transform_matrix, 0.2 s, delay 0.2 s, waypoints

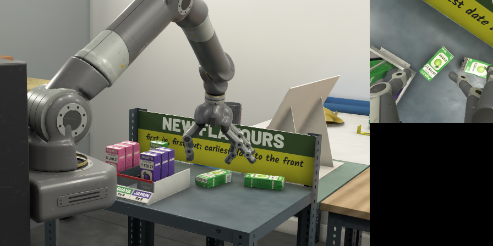R 690 224 96, 11 17 -98, 74 -68 -3, 92, tips 0 -62 176, 30 124 157, 0 54 178, -30 124 157. Base. Camera -526 -1129 560, 62 76 -20, 78 -63 3
matrix: 0.668 0.737 0.106 0.690 0.719 -0.675 0.166 0.224 0.194 -0.034 -0.980 0.096; gripper: 0.092; thumb: 0.000 -0.062 0.176; index: 0.030 0.124 0.157; middle: 0.000 0.054 0.178; ring: -0.030 0.124 0.157
base: 0.000 0.000 0.000

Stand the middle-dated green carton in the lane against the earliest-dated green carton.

matrix: 0.939 0.290 0.186 0.676 0.287 -0.957 0.043 0.222 0.190 0.013 -0.982 0.075; gripper: 0.088; thumb: 0.000 -0.056 0.176; middle: 0.000 0.053 0.178; ring: -0.030 0.125 0.157
